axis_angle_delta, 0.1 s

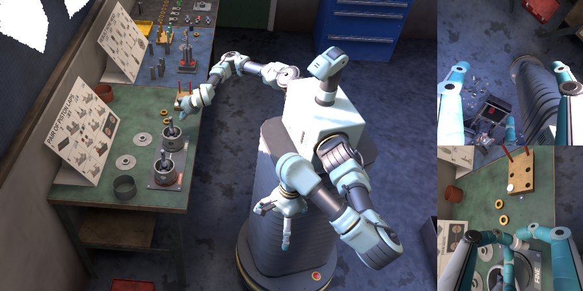R 454 -463 124, 27 -58 -76, -49 60 -63, 12, tips 0 -3 129, 18 9 131, -17 7 131. L 305 367 385, 0 0 -100, 72 -70 0, 142, tips 0 82 147, 71 -41 147, -71 -41 147. Base. Camera 661 926 1390, -18 -65 -73, -97 25 2

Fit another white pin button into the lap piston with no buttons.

right position: -0.5 -1.9 -0.7; rotation: 0.68 0.31 -0.67 25.9; gripper: 0.0; thumb: 0.0 0.2 -0.1; index: -1.0 -0.2 -0.5; middle: 0.9 -0.3 -0.6
left position: 0.0 0.0 0.0; rotation: 0.87 -0.49 0.08 0.1
base: 0.0 0.0 0.0
